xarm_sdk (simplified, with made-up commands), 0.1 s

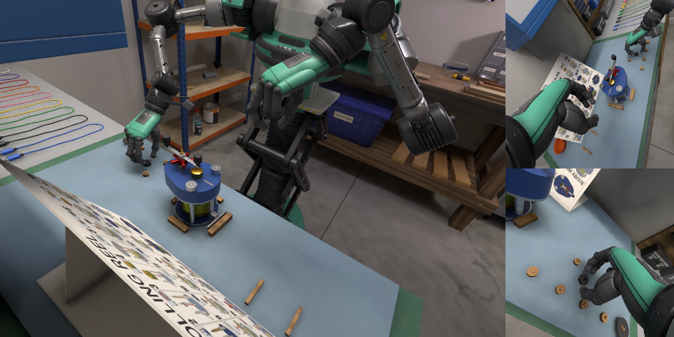R 479 -215 47, 3 -1 -100, 100 8 3, 34, tips 15 23 124, 24 71 125, 7 71 125, -10 40 66, -22 39 59. L 458 167 306, 0 -1 -100, -71 71 0, 21, tips 16 -30 123, 23 -66 125, 6 -66 124, -10 -40 65, -21 -39 59. Base. Camera 857 358 525, -70 -38 -60, -56 82 12
right.set_servo_cartesian([478.6, -215.4, 47.3, 178.1, 0.6, 94.3])
right.set_gripper_position(297)
right.move_thumb(14.8, 22.7, 123.8)
right.move_index(24.2, 71.2, 125.0)
right.move_middle(6.8, 71.4, 125.3)
right.move_ring(-10.3, 40.4, 65.9)
right.move_little(-21.8, 39.3, 59.2)
left.set_servo_cartesian([457.9, 167.1, 306.4, -179.8, -0.3, -135.1])
left.set_gripper_position(187)
left.move_thumb(15.7, -30.0, 123.0)
left.move_index(23.3, -65.7, 124.6)
left.move_middle(6.1, -66.4, 124.1)
left.move_ring(-9.7, -40.4, 64.8)
left.move_little(-21.2, -39.2, 58.5)
base.move(0.0, 0.0, 0.0)

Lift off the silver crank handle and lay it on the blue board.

right.set_servo_cartesian([478.4, -215.4, 47.3, 178.1, 0.6, 94.3])
right.set_gripper_position(295)
right.move_thumb(15.0, 23.4, 123.8)
right.move_index(24.1, 70.4, 125.0)
right.move_middle(6.7, 71.3, 125.4)
right.move_ring(-10.3, 40.4, 65.2)
right.move_little(-21.5, 39.3, 59.2)
left.set_servo_cartesian([471.5, 111.5, 307.0, -179.1, -0.1, -144.1])
left.set_gripper_position(276)
left.move_thumb(15.2, -23.8, 124.4)
left.move_index(23.7, -70.2, 125.4)
left.move_middle(6.5, -69.8, 125.2)
left.move_ring(-9.7, -40.4, 66.1)
left.move_little(-20.6, -39.1, 59.5)
base.move(0.0, 0.1, 0.0)
